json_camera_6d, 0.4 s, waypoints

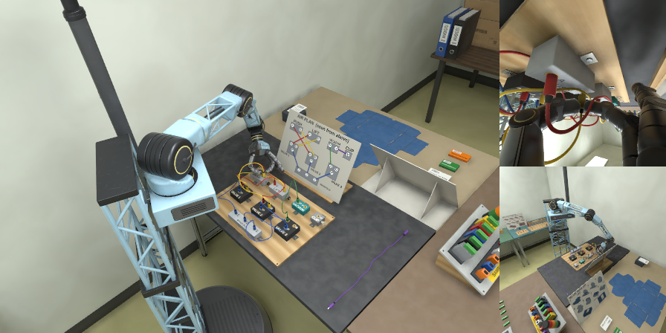R 76 35 1955, 18 97 -16, 98 -18 5, 5, tips 0 -16 159, 30 94 177, 0 12 161, -30 94 176. Camera 1393, -11 -75 -66
{"arm": {"position": [0.076, 0.035, 1.955], "rotation": [-0.017, 0.170, 0.985, 0.983, -0.178, 0.048], "gripper": 0.005, "thumb": [0.000, -0.016, 0.159], "index": [0.030, 0.094, 0.177], "middle": [0.000, 0.012, 0.161], "ring": [-0.030, 0.094, 0.176]}}

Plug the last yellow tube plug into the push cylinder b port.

{"arm": {"position": [0.077, 0.040, 1.958], "rotation": [-0.018, 0.169, 0.985, 0.983, -0.178, 0.048], "gripper": 0.000, "thumb": [0.000, -0.002, 0.150], "index": [0.030, 0.095, 0.176], "middle": [0.000, -0.010, 0.147], "ring": [-0.030, 0.095, 0.176]}}
